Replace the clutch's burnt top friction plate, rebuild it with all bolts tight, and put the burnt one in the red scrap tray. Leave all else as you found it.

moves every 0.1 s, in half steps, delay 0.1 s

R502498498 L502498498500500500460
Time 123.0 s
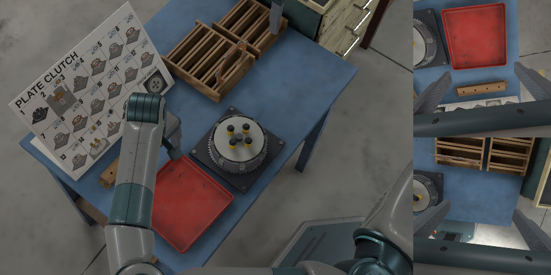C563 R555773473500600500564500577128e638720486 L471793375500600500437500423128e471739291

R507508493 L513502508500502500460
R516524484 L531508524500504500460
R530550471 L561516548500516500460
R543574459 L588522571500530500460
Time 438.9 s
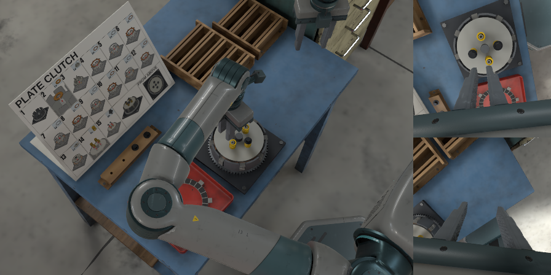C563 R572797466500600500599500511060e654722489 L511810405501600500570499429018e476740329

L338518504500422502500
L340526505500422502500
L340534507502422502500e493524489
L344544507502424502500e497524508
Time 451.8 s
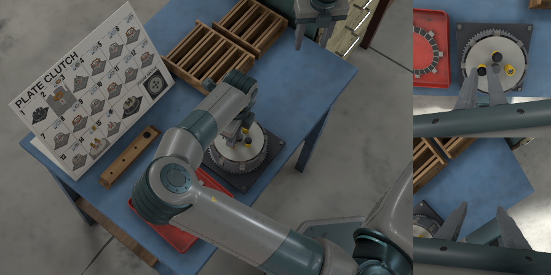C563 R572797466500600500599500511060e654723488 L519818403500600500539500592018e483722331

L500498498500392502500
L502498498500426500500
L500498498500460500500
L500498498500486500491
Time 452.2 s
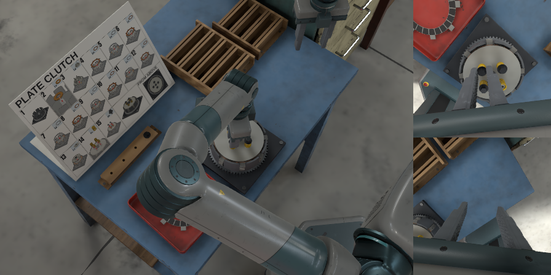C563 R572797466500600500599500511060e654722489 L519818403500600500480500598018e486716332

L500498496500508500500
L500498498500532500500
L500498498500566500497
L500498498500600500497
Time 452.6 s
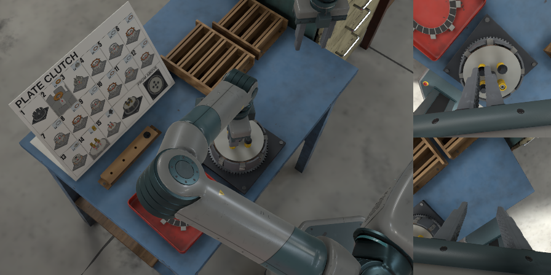C563 R572797466500600500599500511060e654722489 L519818403500600500486500599011e486716332

L500498498502622500497e483534494
L500498498502632500497
L500498498502634500497
L500498498500634500497
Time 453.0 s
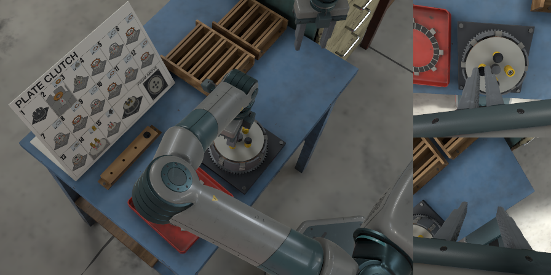C563 R572797466500600500599500511060e654723489 L519818403500600500553500585011e483721331

L500498498500632500497e486532498
L500498498500632498500
L502498498500632498500
L502498498500634498500e490530499
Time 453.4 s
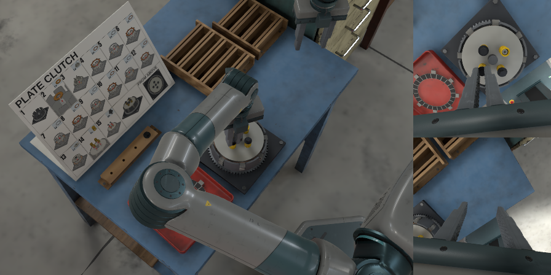C563 R572797466500600500599500511060e654722489 L519818403500600500598500522011e481727331

L502498498500634500500
L502498498500634500500
L502498498500632500500e490528499
L502498498500632498500
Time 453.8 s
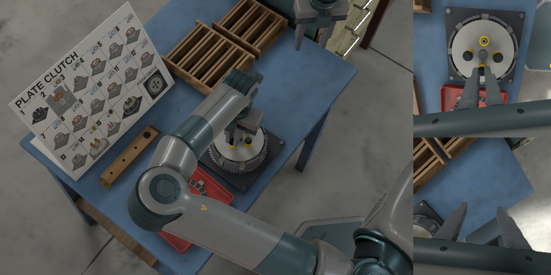C563 R572797466500600500599500511060e654723489 L519818403500600500589500455011e479731330

L502498498500632498500e492524499
L502498498500634498500
L502498498500634498500
L502498498500634500500e494524499
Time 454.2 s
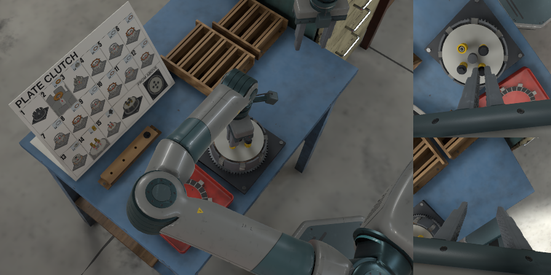C563 R572797466500600500599500511060e654722489 L519818403500600500522500402011e478735330

L502498498500632500500
L502498496500632500500
L502498496500632498500e496520501
L502498496500634498500
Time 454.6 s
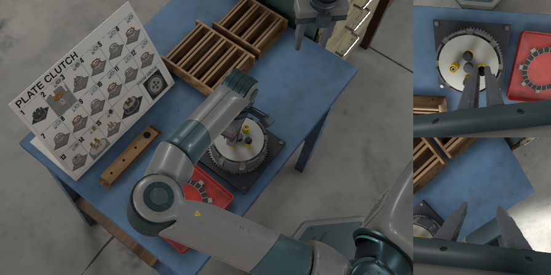C563 R572797466500600500599500511060e654723488 L519818403500600500446500416011e477739330

L502498496500634500500
L502498496500634500500
L500498498500632500500e498518502
L500498498500626500500
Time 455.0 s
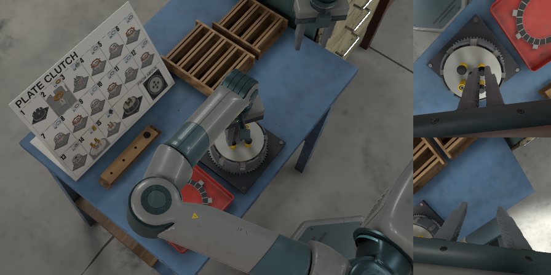C563 R572797466500600500599500511060e654722489 L519818403500600500402500479011e476742330

L500498498500590500500
hold
hold
hold
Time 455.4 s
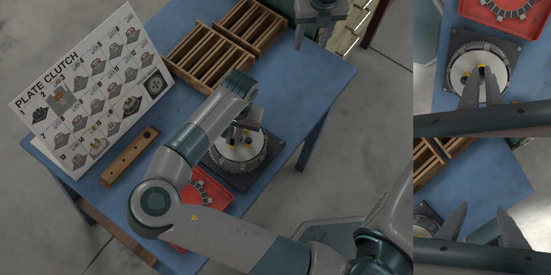C563 R572797466500600500599500511060e654722489 L519818403500600500404500527011e476744330

hold
L500498498500486500507
L500498498500468500500
L500498498500430500500e502488500
L500498496500396500500
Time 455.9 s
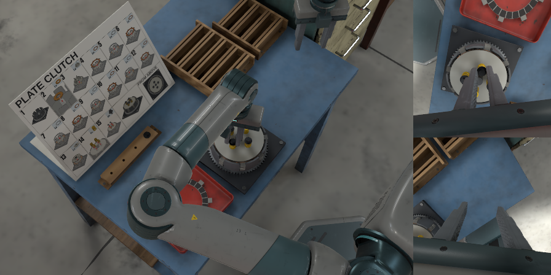C563 R572797466500600500599500511060e654722489 L519818403500600500402500521018e476744330

L500498496500370500500
L502498496500362500500
L500500498500360500500e504484502
L500498498500360500500
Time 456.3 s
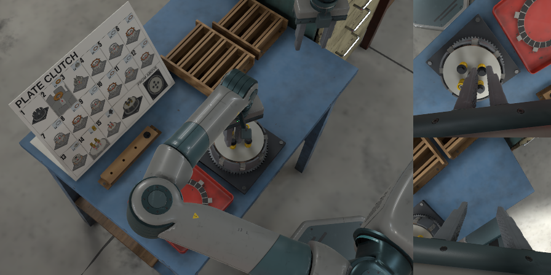C563 R572797466500600500599500511060e654722489 L519818403500600500411500455018e476742330

L500498498500360500500
L502498496500358500500e504482500
L502498498500358500500
L500498498500360500500
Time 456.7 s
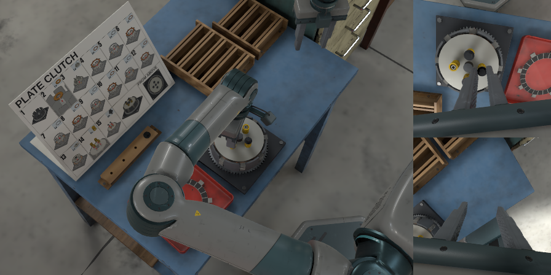C563 R572797466500600500599500511060e654722489 L519818403500600499473500404018e477738330

L500498498500360500500e506478501
L500498498502360500500
L500498498502360500500
L502498498500360500500e508478503
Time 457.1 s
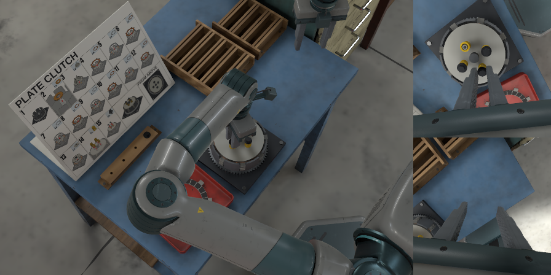C563 R572797466500600500599500511060e654722489 L519818403500600500553499415018e478734330

L500498496500360500500
L500498498500358500500
L500498496500358500500e510474503
L500498498500358500500
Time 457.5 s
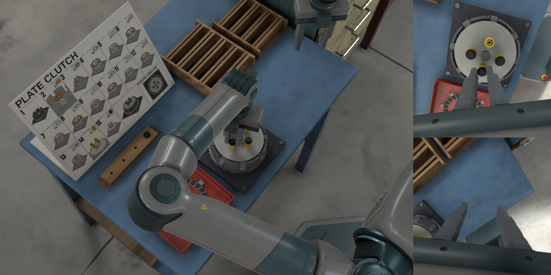C563 R572797466500600500599500511060e654722489 L519818403500600500598500482018e480730330

L500498498500360500500
L500498498500360500500e513470506
L500498498500360500500
L500498498500360502500
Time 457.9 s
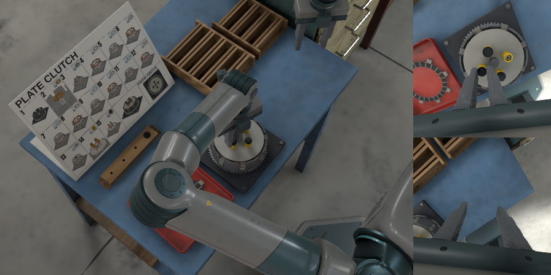C563 R572797466500600500599500511060e654722489 L519818403501600500580500560018e481725331

L500498498500360502500
L500498496500364500500e519468508
L500498498500392500500
L500498496500426500500
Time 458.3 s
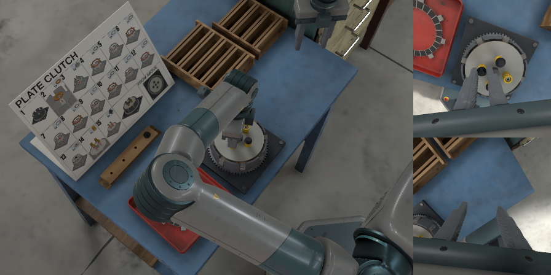C563 R572797466500600500599500511060e654722489 L519818403500600500510500600018e484719332

L500498498500460500500
L500498498500486500491
L500498498500510500500
L500498498500532500500
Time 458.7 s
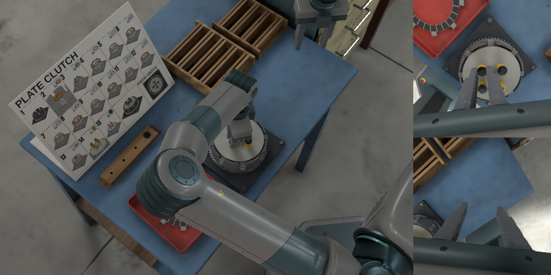C563 R572797466500600500599500511060e654723489 L519818403500600500476500597018e486716332

L500498498502566500497
L500498498502600500500
L500498498502622500497
L500498498500630500497e484534498
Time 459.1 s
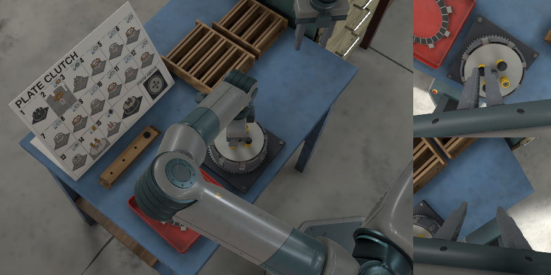C563 R572797466500600500599500511060e654723488 L519818403500600500508500600011e484719332

L500498498500632500497
L502498498500634500497
L502498498500634500497e486532496
L502498498500634498497
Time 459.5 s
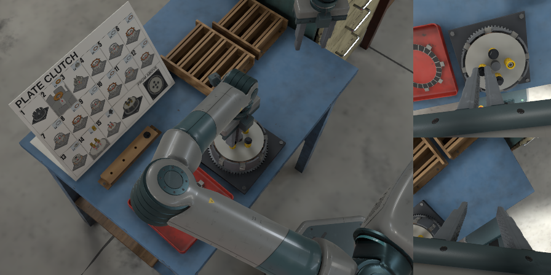C563 R572797466500600500599500511060e654722489 L519818403500600500576500565011e482725331

L500498498500632498497
L500498498500632498500e488528497
L500498498502632498500
L502498498502634500497
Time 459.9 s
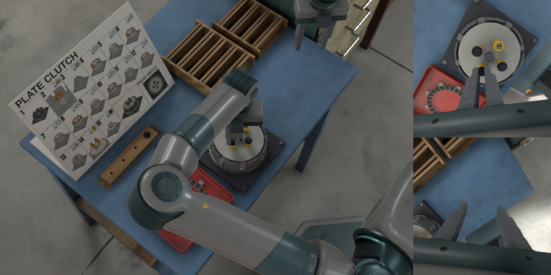C563 R572797466500600500599500511060e654723488 L519818403500600500600500493011e480730331

L502498498500634500500
L502498498500634500500e494524501
L500500498500632500497
L502498498500632498500
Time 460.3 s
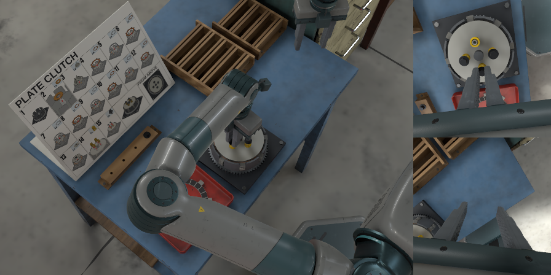C563 R572797466500600500599500511060e654722489 L519818403500600500565500424011e478734330

L502498498500632498497e494524501
L500500498500634498500
L502498498500634500500
L502498498500634500500e496522501
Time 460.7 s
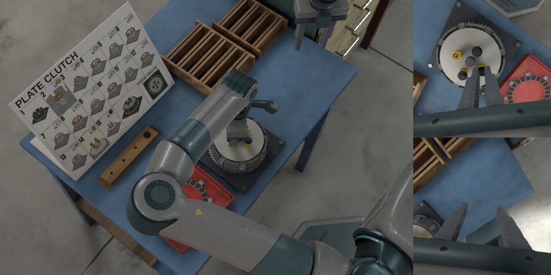C563 R572797466500600500599500511060e654722489 L519818403500600500492500400011e477737330

L500498498500632500497
L500500498500632500500
L500500498500632500500e494518497
L500500498500634500500
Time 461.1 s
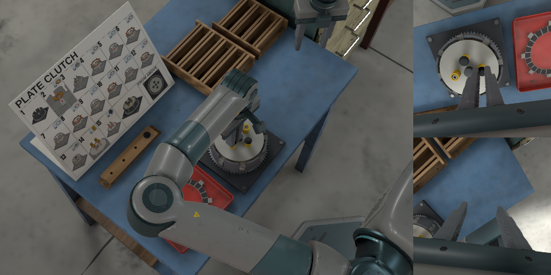C563 R572797466500600500599500511060e654723489 L519818403500600499424500435011e477741330

L502498498500634500500
L502498498500626500500
L502498498500590500497e496512498
hold
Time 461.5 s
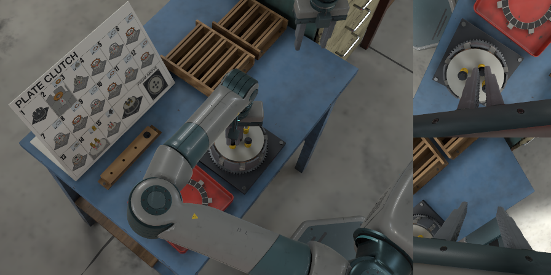C563 R572797466500600500599500511060e654722489 L519818403499600500400500507011e476744330

hold
hold
hold
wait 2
L500498498500486500510
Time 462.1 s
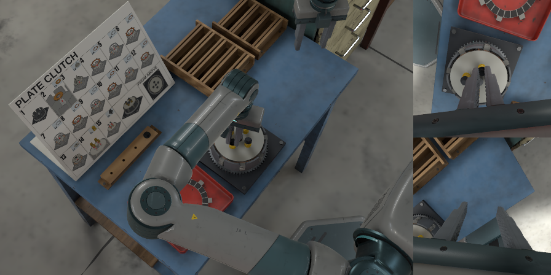C563 R572797466500600500599500511060e654723489 L519818403499600500404500527011e476744330

L500498498500468500507
L500500498500430500500
L500500498500396500500e500490498
L500498498502372500500
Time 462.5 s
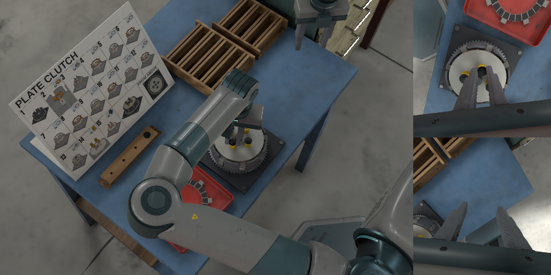C563 R572797466500600500599500511060e654723489 L519818403499600499401500511018e476744330

L500498498502362500500
L500498496500360500500e502484498
L500498496500358498500
L500498498500358500500
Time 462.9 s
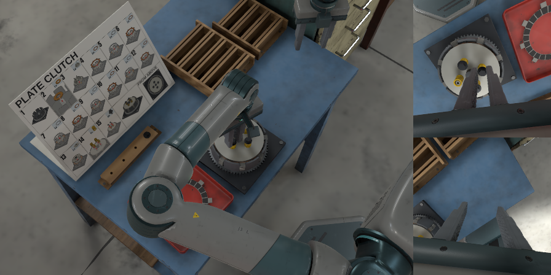C563 R572797466500600500599500511060e654722489 L519818403500600500422500438018e477741330

L502498496500360500500e504480500
L502498498500360500500
L500498498502360500500
L500498498500358500500e506480501
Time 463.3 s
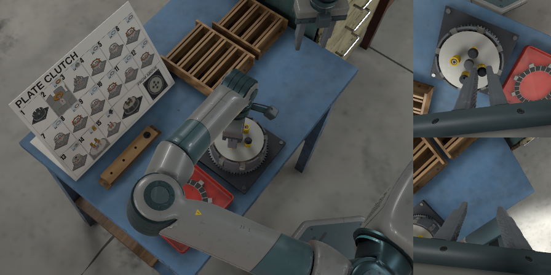C563 R572797466500600500599500511060e654722489 L519818403500600500493500400018e477738330

L500498498500360500500
L500498498500360500500
L500498498502360500500e508476501
L500498498502360500500
